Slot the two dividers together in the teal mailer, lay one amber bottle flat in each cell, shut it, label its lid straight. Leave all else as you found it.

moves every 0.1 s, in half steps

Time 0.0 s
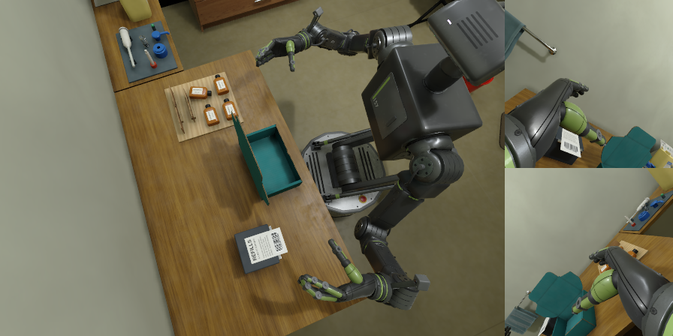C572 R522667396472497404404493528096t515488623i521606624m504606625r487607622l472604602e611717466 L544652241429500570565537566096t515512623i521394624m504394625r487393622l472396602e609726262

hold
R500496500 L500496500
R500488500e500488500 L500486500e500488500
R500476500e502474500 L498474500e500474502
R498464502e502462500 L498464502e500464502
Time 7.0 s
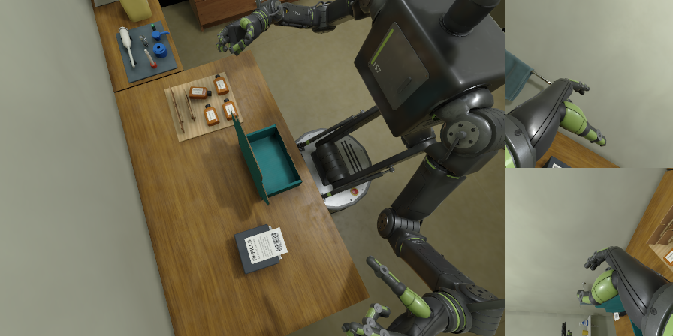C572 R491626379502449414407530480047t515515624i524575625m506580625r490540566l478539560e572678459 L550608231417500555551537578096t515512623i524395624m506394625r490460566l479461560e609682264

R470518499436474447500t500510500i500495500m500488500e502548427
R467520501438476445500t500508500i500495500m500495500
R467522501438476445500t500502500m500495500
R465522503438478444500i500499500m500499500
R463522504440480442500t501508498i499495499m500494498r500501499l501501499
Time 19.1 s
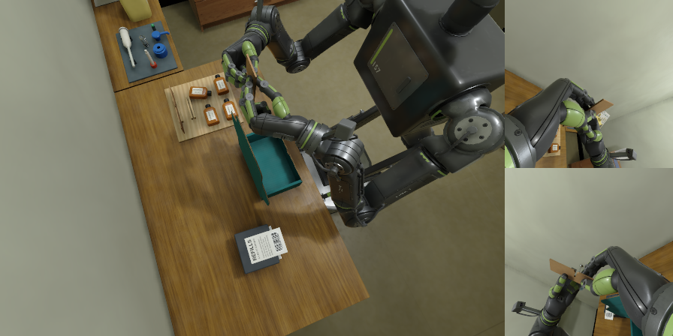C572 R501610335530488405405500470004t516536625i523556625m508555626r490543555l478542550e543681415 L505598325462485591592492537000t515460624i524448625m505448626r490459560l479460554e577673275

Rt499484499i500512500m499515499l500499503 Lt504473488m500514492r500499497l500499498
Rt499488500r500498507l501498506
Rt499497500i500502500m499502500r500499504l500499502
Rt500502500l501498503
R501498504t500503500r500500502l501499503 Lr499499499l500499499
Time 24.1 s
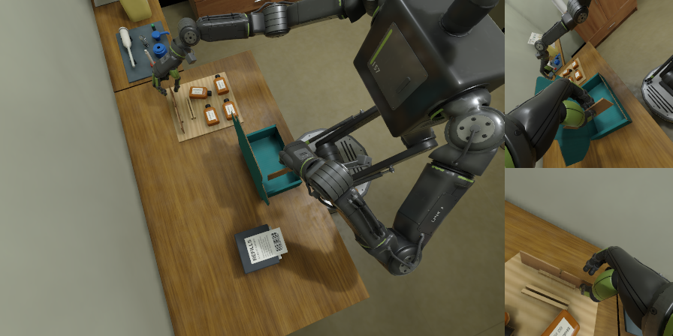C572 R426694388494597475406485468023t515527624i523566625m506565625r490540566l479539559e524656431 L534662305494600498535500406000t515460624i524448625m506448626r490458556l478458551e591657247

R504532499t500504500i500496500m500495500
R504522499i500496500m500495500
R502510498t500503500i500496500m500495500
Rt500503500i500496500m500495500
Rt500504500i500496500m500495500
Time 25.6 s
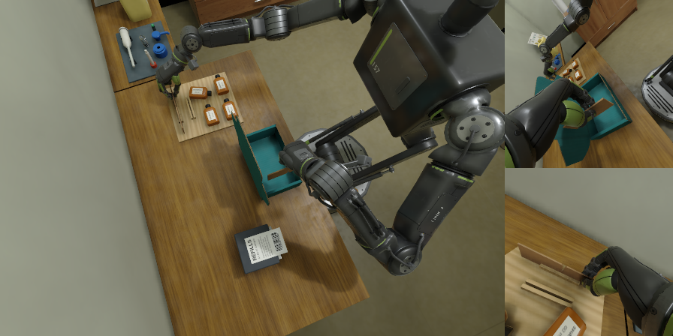C572 R426700388494596475406485468000t515539624i523553625m507552626r490540564l479539558e524658429 L534662304494600498535500407000t515460624i525448625m506448626r490457556l478458551e591657247

R504496501i499493497m499490495r500500497
Rr500500497l500500498
Rt501515494r500500497l500500498
Rr500500497l500501498
hold
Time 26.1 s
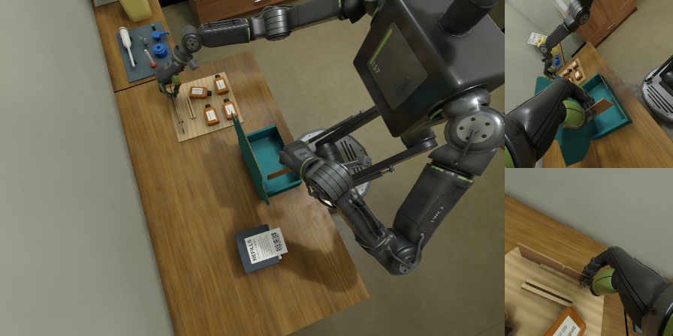C572 R426700388494596475407485468000t516539624i523552625m508552626r490540559l479540554e524658429 L534662305494600498535500406000t515460624i525448625m506448626r490457556l478458551e591657247

Rr500501497l500501498
R504482501
R504460501
R508438501r499501499l500501499
R518426501
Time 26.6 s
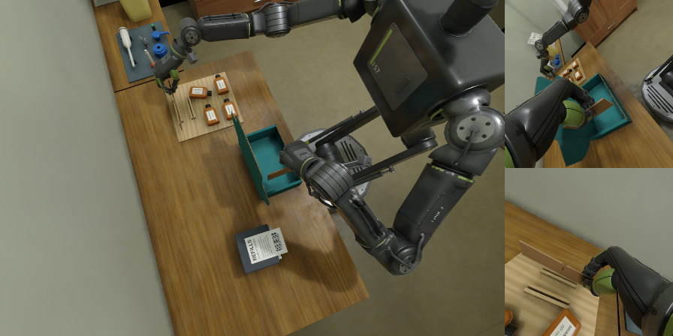C572 R427691388494597475406485468000t516539624i523552625m507551626r490542557l478541552e524657431 L534662305494600498535500406000t515460624i525448625m506448626r490457556l478458551e591657247

R544430503500498498500
R580444505501494496500i499494498r500502499l500501499
R607460505501490496500
R619466505501490496500
R621470505503490494500
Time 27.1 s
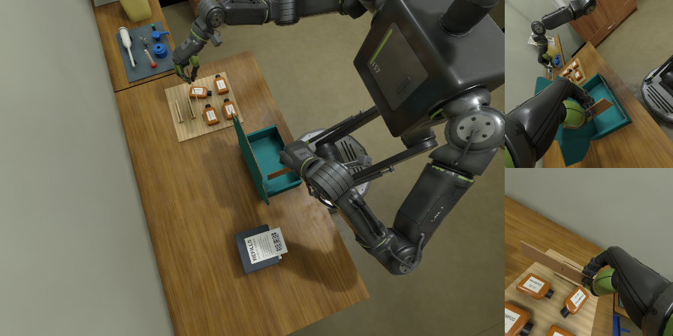C572 R451678390497597475408488462000t516539624i524552625m507551626r490543556l478542551e534660448 L534662305494600498535500406000t515460624i525448625m506448626r490457556l478458551e591657247

R621470505503490494500
R621470501501490494500
R622472497501490494500
R618478482501490494500
R614484461501494494500
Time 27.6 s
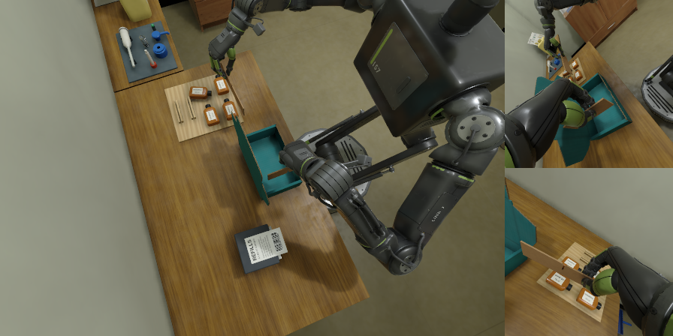C572 R483671389502597477411491455000t516539624i524552625m507551626r490543556l478542551e547659464 L534662305494600498535500406000t515460624i525448625m506448626r490457556l478458551e591657247

R602494435501496494500
R581506414501500496500
R563512397501504496500
R548518390500506498500
R543520385500506498500
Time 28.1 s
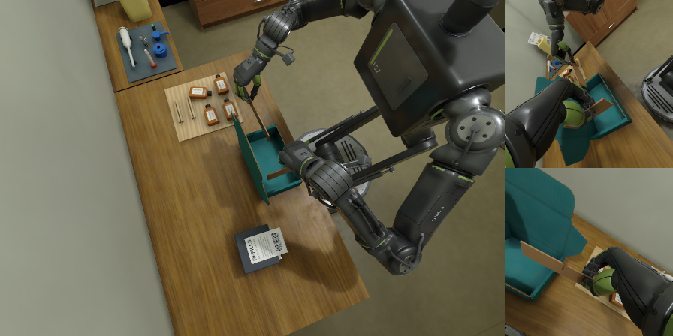C572 R502674364504597478410494458000t516539624i524552625m507551626r490543556l478542551e542667451 L534662304494600498535500406000t515460624i525448625m506448626r490457556l478458551e591657247

R540522387500506498500
R538520391500506498500
R535520396500506500500
R530516412500506500500
R523512435498504500500 Lt504472487i495513494
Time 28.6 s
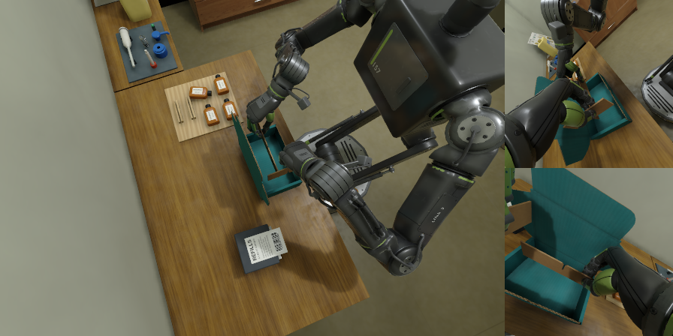C572 R511680337504598478407495463000t516539624i524552625m507551626r490543556l478542551e538676423 L534662304494600498535500406000t515460624i525448625m506448626r490457556l478458551e591657247

R514506462498502500500
R506502487
hold
R502498502
hold
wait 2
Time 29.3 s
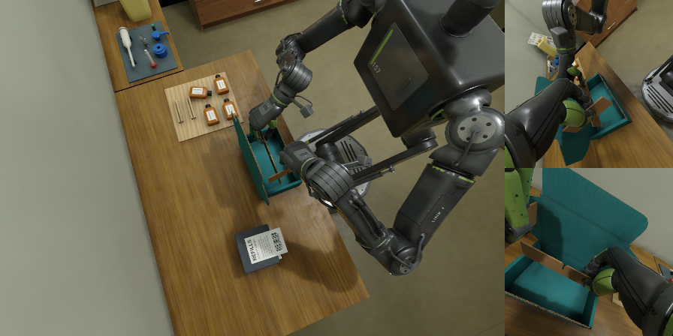C572 R512680333504597478407495463000t516539624i524552625m507551626r490543556l478542551e538677418 L534662304494600498535500406000t515460624i521447625m506449625r490457556l478458551e591657247

R499500504
hold
hold
hold
R502522502499498508500 Lt503473487
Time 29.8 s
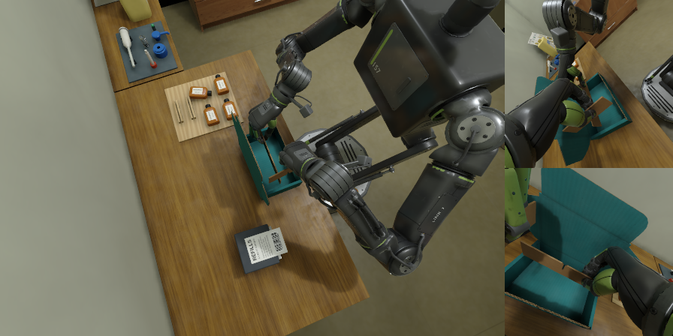C572 R512681333504597478407495463000t516539624i524552625m507551626r490543556l478542551e538677418 L534662304494600498535500407000t515460624i521447625m506449625r490457556l478458551e591657247

R501548504496496514500t502516494
R501562504496496512500
R501564504499498508500e529514533 L499500504
R500560502e522510526 L492516513502502500500
R500550500 L484536524506506501500
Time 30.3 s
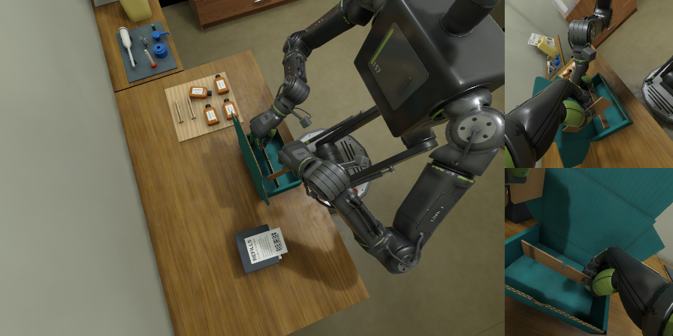C572 R512696334496597476409487461000t516539624i524553625m507551626r490543556l478542551e545681426 L533663305494600498535501406000t515460624i521447625m506449625r490457556l478458551e591658247

R502528502 L481546529508508503500
R502506502 L479548531508508503500
L479548533506508503500
R502498500 L478550535506508503500
L480548537506506503500t502473487i499513494
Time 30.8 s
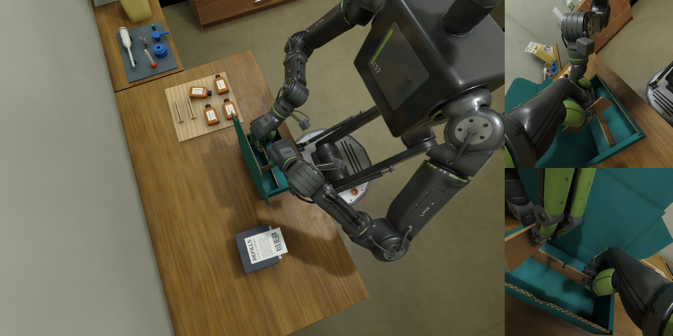C572 R512700334496597476409487461000t516539624i524553625m507551626r490543556l478542551e547682427 L526678315492600506527508404000t515460624i521447625m506449625r490457556l478458551e590665254

L482544540504504503500
L485536540
L488528535
L495514519
hold
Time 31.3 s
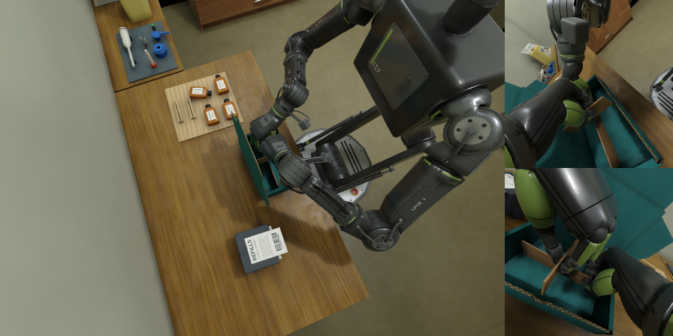C572 R512700334497597476409487461000t516539624i524553625m507551626r490543556l478542551e547682427 L523686323492599507526509404000t515460624i522447625m506449625r490457556l478458551e588670260

L502498500
hold
hold
L500506500500500502500
L498514500
L500518500
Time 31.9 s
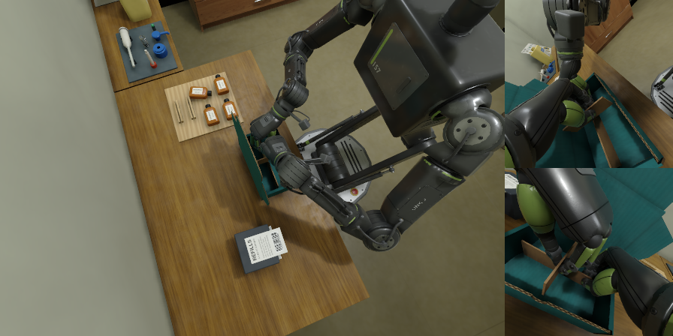C572 R512700334496597476409487461000t516539624i524553625m507551626r490543556l478542551e547682427 L522688322491599507526509404000t515460624i522447625m506449625r490457556l478458551e589670260

L502518502
L502522502
L502524500
L502526500500500498500
L502526500501500496500
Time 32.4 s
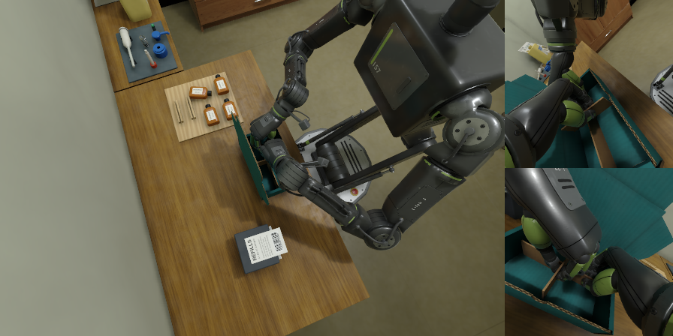C572 R512700334497597476409487461000t516539624i524553625m507551626r490543556l478542551e547682427 L522695322492599508526509404000t515460624i522447625m506449625r490457556l478458551e591672261

L500524500503500494500
L500522500503500492500
L502522500504500490500
L502522500503500492500t501474487
L502514500
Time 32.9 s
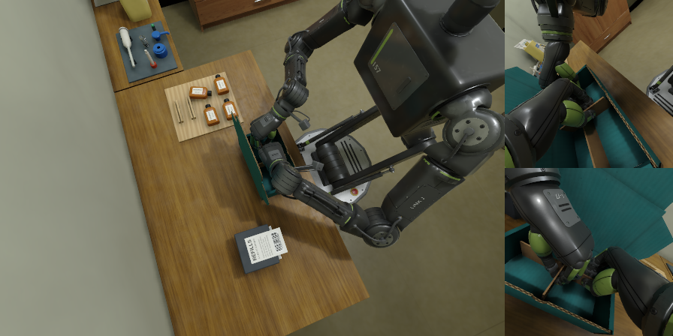C572 R512700334496597476409487461000t516539624i524553625m508551626r490543556l478542551e547682427 L522700322498599511526511404000t514460624i522447625m506449625r490457556l478458551e591674262

hold
L502510500498500498500
hold
L500498500500500500500
hold
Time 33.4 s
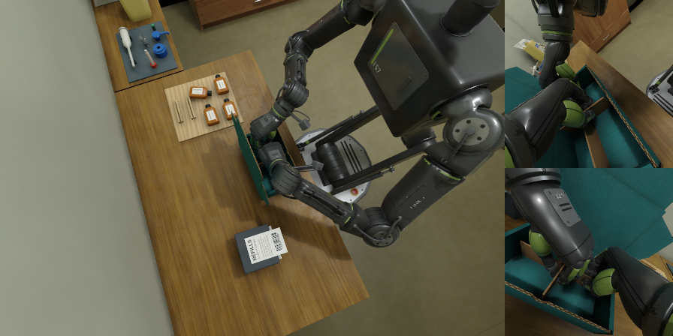C572 R512700334496597476409487461000t516539624i524553625m507551626r490543556l478542551e547682427 L522699322498599511526511404000t514460624i522447625m506449625r490457556l478458551e591673262

hold
hold
hold
L502498500
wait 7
Rt500513495m498492496 Lt501477490i499511495m499511494
Rt500506498i499498499m499497499 Lt500490497i500505499m500505498
Rt500499500i500501500m500501500 Lt500501500i500499500m500499500
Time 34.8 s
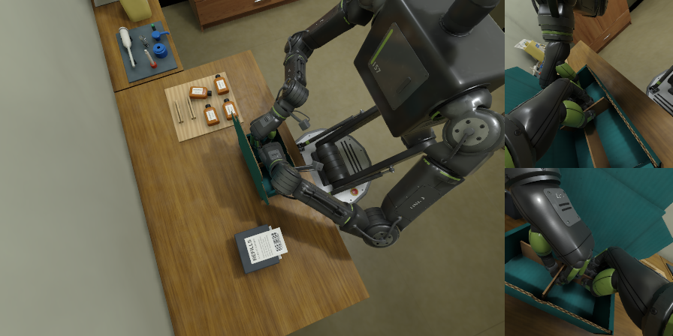C572 R512700334497597476409487461000t516538624i524553625m507552626r490543556l478542551e547682427 L522699322498599511526511404000t514461624i523447626m506448625r490457556l478458551e591674262

Rt500497500i500503500m501503500 Lt500503500i499497500m500497500
Rt500496500i500505500m501505499 Lt500504500i499495500m500496500
Rt500491500i500509500m500512499r500498503l500498503 Lt500508500i500491500m500489500r500501504l500501503
Rt499494500m499510499r500499503l500499503 Li501493500m500491500
Rt499497500m499506500r500498507l501498506 Lt501504500m500494500r500502507l501502506
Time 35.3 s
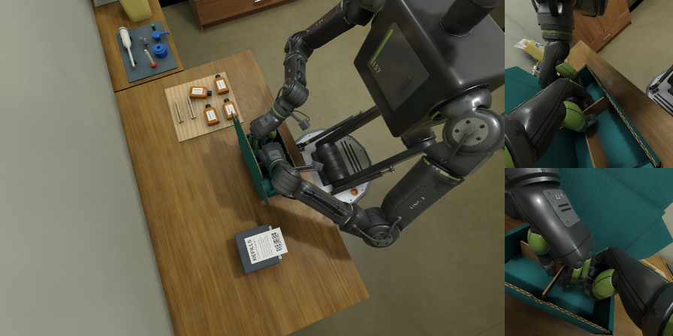C572 R512700334496597476409487461016t516531624i524561625m507562625r490542558l478541553e547682427 L522700322498599511526511404014t514468624i522439626m506439625r490458559l478459553e591674262

Rr500499504l501500504 L502496502
R502490500l500500503 L502480500r500500504l500500503
R502482500r500500502l500500502 L505456495500500498500r500500502l500500502
R502472502 L513432472r500500502l500500502
R502468502r500500502 L521416445500496500500
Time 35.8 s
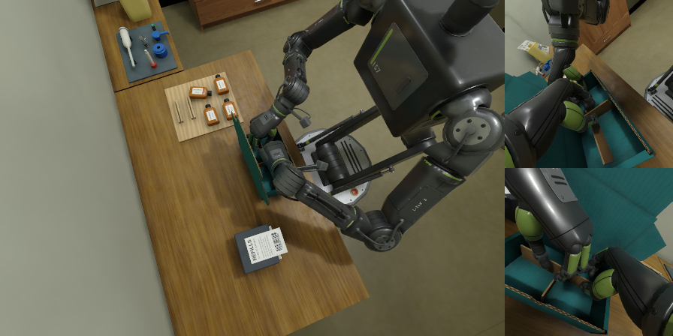C572 R511696334496597476409487461017t515531624i524563625m507563625r490541563l478540558e546681427 L523689318499599511527511404017t515469624i523437625m506437625r490459565l478461558e590671260

R506462503r500500502l501500501 L529420418506484499500r500500502
R509458508 L537434398511472494500r500501501
R512454512 L538450387515460492500
R512454514r500499501l500499501 L537460384519454493500
R512456516 L523470382522452491500i501500500
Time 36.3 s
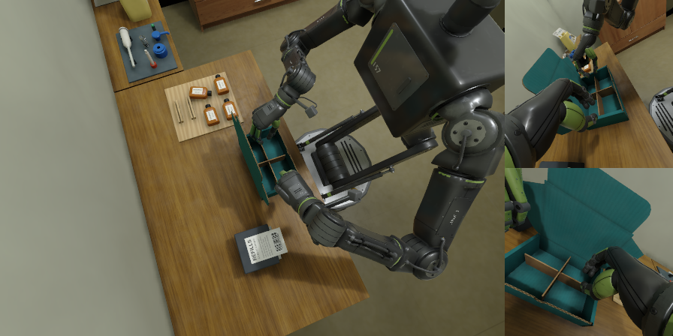C572 R514685336496597476409487461017t515531624i524563625m507563625r490541565l479539559e543679425 L533674290497597524556521420017t515469624i523437625m506437625r490460566l478461559e610663244

R512460516 L501478383522452489500
R508466513 L477488389520452489500
R508474511e486490500 L461496401520456489500
R506478511 L462500419518466491500
R505482509 L471498443513476494500
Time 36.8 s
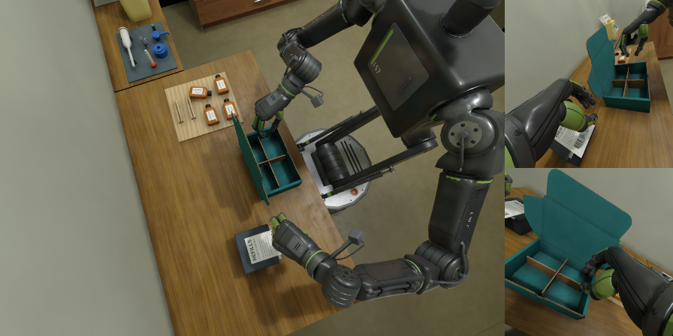C572 R516677339496597476409487461017t515531624i524563625m507563625r490540566l478539559e540677425 L526672264494591541583527452017t515469624i524437625m506437625r490460566l478461559e618659240

R505488505 L483498469507486497500
R504494503 L495498493500494498500
L502498502
hold
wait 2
L501498504
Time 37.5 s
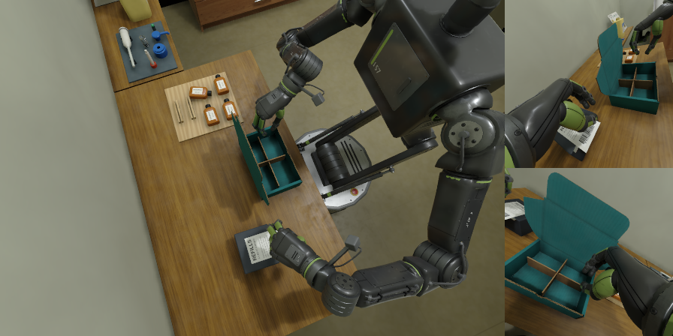C572 R516676339496597476409487461017t515531624i524563625m507563625r490540566l478539559e539676424 L525672261493591542586527456017t515469624i524437625m506437625r490460566l478461559e618658240

L499498506
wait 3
Rt500499501i500501501
Rt500492502i499510502m499494496
Rt500478503i498525503m498482480
Rt500466500i495535500m499479461
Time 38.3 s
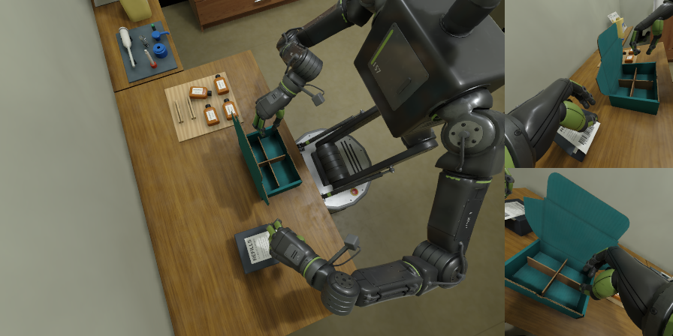C572 R516676339496597476409487461026t515523626i523573628m506556619r490540566l478539559e539676424 L524672262493591542586527456017t515469624i524437625m506437625r490460566l478461559e617658240

Rt500465497i492532496m499488457
Rm500498473
Rm501500489
Rm501500495
Rm501500496
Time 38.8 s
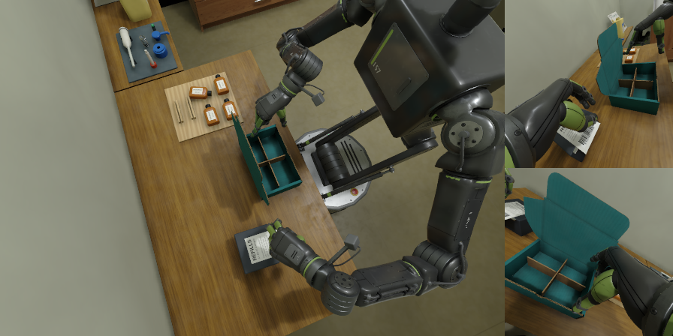C572 R516676339496597476409487461069t515489623i515602625m506543577r490540566l478539559e539676424 L524672262493591542586527456017t515469624i524437625m506437625r490460566l478461559e617658240

hold
Ri500503499
hold
R501498504t500503501i499497501
R488502522498500500500t500511501i499488501
